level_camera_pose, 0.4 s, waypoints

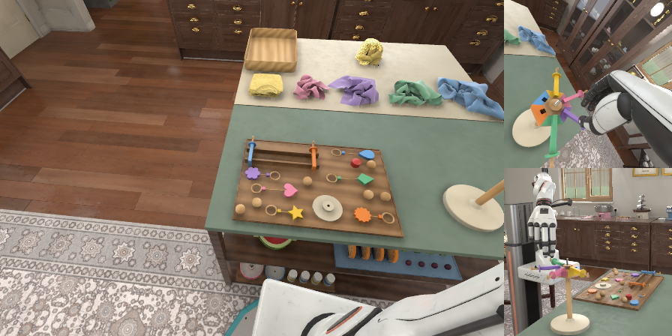R 760 402 338, 10 100 -1, 89 -8 45, 22, tips 21 45 177, 34 88 178, 9 88 178, -14 57 94, -31 55 85. Base. Camera 1514, 0 79 62, 100 0 0
R690600334510600499589492545022t500500500i500500500m500500500r500500500l500500500 B500500500

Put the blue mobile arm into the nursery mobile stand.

R676598340504600496591498542020t500501500i500499501m500499500
